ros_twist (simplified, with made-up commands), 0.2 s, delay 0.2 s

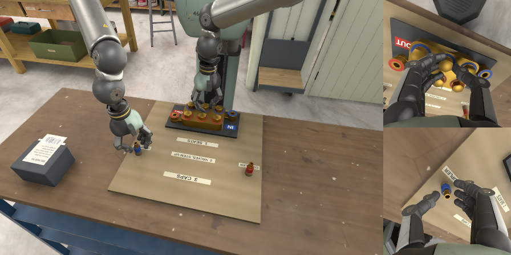R 596 -159 61, -9 6 -99, -78 62 11, 29, tips 0 -24 145, 23 22 146, 0 22 147, -23 21 146. L 368 27 75, 1 -2 -100, -29 96 -2, 22, tips 0 18 144, 23 -11 145, 0 -22 147, -23 -13 145. Base. Camera 1013 140 618, -68 -18 -71, -24 97 -2

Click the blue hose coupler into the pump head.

right_twist: {linear: {x: 0.000, y: 0.000, z: 0.000}, angular: {x: 0.00, y: 0.00, z: 0.00}}
right_gripper: {position: 0.028}
right_thumb: {thumb_x: 0.000, thumb_y: 0.000, thumb_z: 0.000}
right_index: {index_x: 0.000, index_y: 0.000, index_z: 0.000}
right_middle: {middle_x: 0.000, middle_y: 0.000, middle_z: 0.000}
right_ring: {ring_x: 0.000, ring_y: 0.000, ring_z: 0.000}
left_twist: {linear: {x: 0.005, y: -0.001, z: -0.003}, angular: {x: 0.03, y: 0.00, z: -2.17}}
left_gripper: {position: 0.007}
left_thumb: {thumb_x: 0.000, thumb_y: 0.000, thumb_z: 0.000}
left_index: {index_x: 0.000, index_y: 0.000, index_z: 0.000}
left_middle: {middle_x: 0.000, middle_y: 0.000, middle_z: 0.000}
left_ring: {ring_x: 0.000, ring_y: 0.000, ring_z: 0.000}
cmd_vel: {linear: {x: 0.000, y: 0.000}, angular: {z: 0.00}}
